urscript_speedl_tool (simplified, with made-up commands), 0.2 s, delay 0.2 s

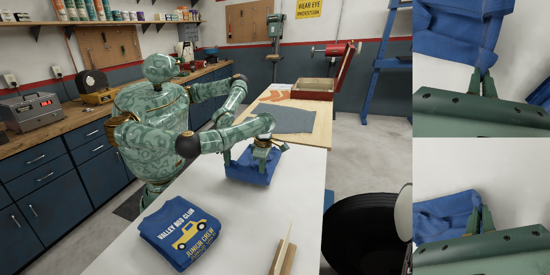R 189 525 709, 1 100 2, -48 2 -88, 6. L 54 526 778, 6 100 -2, -48 1 -88, 6. Base. Camera 631, -4 45 89, 100 8 0

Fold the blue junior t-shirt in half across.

right: speedl(in_tool([-0.005, -0.087, -0.088, 0.00, 0.00, 0.00]), a=5)
right: rq_move(244)
left: speedl(in_tool([0.006, -0.089, -0.087, -0.06, 0.02, 0.00]), a=5)
left: rq_move(241)
set_base([0.000, 0.000, 0.00])
